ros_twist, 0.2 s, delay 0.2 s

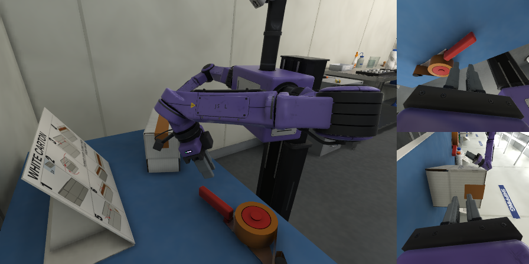R 437 -251 104, 16 99 0, -21 3 98, 20. L 383 308 137, -42 4 -91, -40 -91 15, 20. Base. Camera 530 757 473, -23 -88 -42, -97 24 1

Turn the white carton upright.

right_twist: {linear: {x: 0.000, y: 0.000, z: 0.000}, angular: {x: 0.00, y: 0.00, z: 0.00}}
right_gripper: {position: 0.020}
left_twist: {linear: {x: 0.038, y: -0.056, z: 0.039}, angular: {x: 0.06, y: 0.47, z: 1.16}}
left_gripper: {position: 0.020}
cmd_vel: {linear: {x: 0.000, y: 0.000}, angular: {z: 0.00}}
